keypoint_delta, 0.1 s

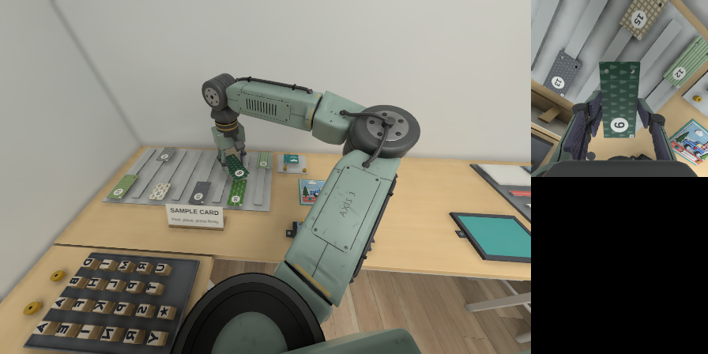R -109 420 456, 0 100 1, 85 -1 53, 55. Base. Head -11 47. Camera 1334, 0 73 68, 100 0 0

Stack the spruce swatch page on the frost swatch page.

R556500461514500494487501504 B500500500 E500500
